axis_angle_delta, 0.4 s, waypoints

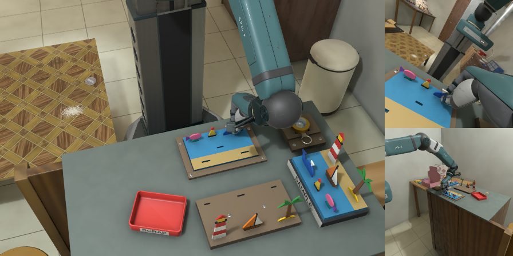R 561 -27 966, -9 -13 -99, -98 18 7, 0, tips 16 39 124, 17 53 126, 7 44 67. Base. Camera 1121 -341 1717, -60 22 -77, 34 94 0

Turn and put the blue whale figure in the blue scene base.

position: 0.0 0.0 -0.1; rotation: 0.28 -0.61 -0.74 0.1; thumb: 0.0 -0.2 0.0; index: 0.0 0.2 0.0; middle: 0.0 0.0 0.1
base: 0.0 0.0 0.0
